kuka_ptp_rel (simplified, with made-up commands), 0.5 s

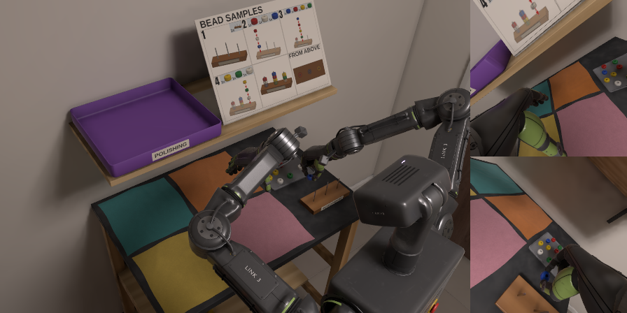R joints -21 131 7 123 74 -31 68, 452 -316 104, 0 0 -100, 100 -1 0, 7, tips 15 32 124, 16 64 125, 7 46 63, -10 43 56, -22 42 50. L joints 105 7 -77 90 -113 99 -101, 488 -62 233, 0 0 -100, -100 0 0, 96, tips 15 12 123, 21 -106 124, 4 -106 125, -13 -107 122, -28 -104 102. Torso joints 313. Base. Camera -127 656 1119, 53 -55 -65, -71 -70 2

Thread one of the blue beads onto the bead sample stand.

R: PTP_REL {A1 1.21, A2 -0.78, A3 -0.34, A4 2.35, A5 -2.16, A6 -1.25, A7 2.23}
R: GRIP(0.0)
L: PTP_REL {A1 0.02, A2 0.01, A3 0.01, A4 0.05, A5 0.01, A6 0.02, A7 0.04}
